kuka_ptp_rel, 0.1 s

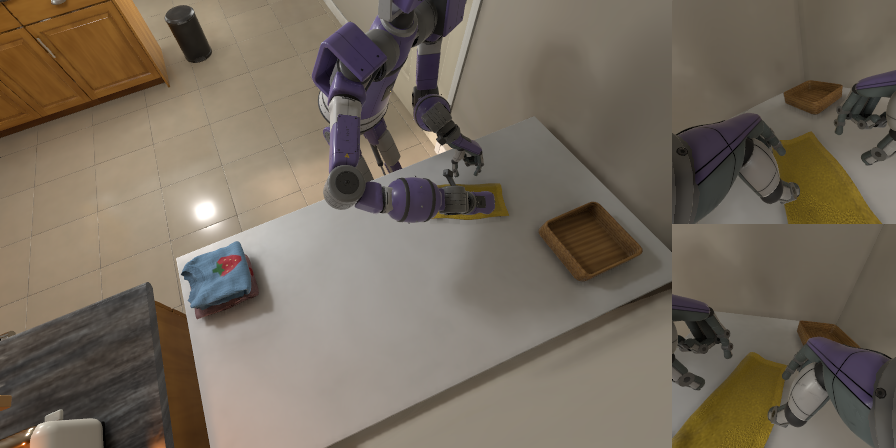R joints 85 57 -85 101 97 -35 -2, 470 -114 907, -21 33 -92, 76 65 6, 29, tips 15 17 124, 15 77 126, 6 44 74, -10 40 66. L joints 27 -1 -51 123 -39 -102 82, 393 -25 908, 29 -25 -92, -76 -65 -6, 29, tips 15 -17 124, 15 -77 126, 6 -43 74, -10 -41 66. Torso joints 468. Base. Camera 565 -756 1833, -37 30 -88, 75 66 -9

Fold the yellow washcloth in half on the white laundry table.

R: PTP_REL {A1 -0.43, A2 -0.44, A3 0.10, A4 -0.67, A5 0.66, A6 -0.08, A7 -0.66}
R: GRIP(33.3)
R: SET_thumb({thumb_x -0.1, thumb_y -1.5, thumb_z 0.0})
R: SET_index({index_x 0.0, index_y 1.4, index_z 0.0})
L: PTP_REL {A1 -0.12, A2 0.13, A3 0.50, A4 -0.41, A5 0.84, A6 0.87, A7 0.19}
L: GRIP(32.8)
L: SET_thumb({thumb_x 0.0, thumb_y 1.5, thumb_z 0.0})
L: SET_index({index_x 0.0, index_y -2.5, index_z 0.0})
